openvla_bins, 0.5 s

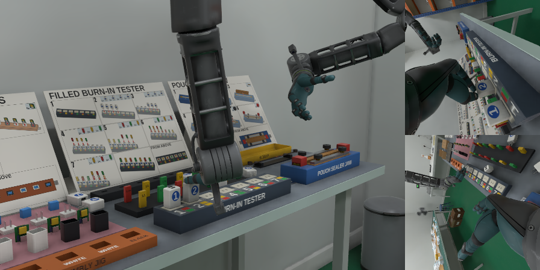R 303 -109 1326, 42 14 -90, -66 73 -19, 96, tips 15 -12 123, 21 106 124, 4 106 125, -13 107 122. L -21 98 1110, -66 26 71, -70 15 -70, 0, tips 14 -37 124, 16 -55 125, 6 -43 74, -10 -40 66. Base. Camera 391, 0 -98 -18

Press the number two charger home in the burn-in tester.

128 128 128 128 128 128 255 128 128 128 128 128 128 128 128 128 128 128 128 126 122 128 128 128 128 0 127 126 128 128 130 128 128 128 128 128 128 128 128 128 128
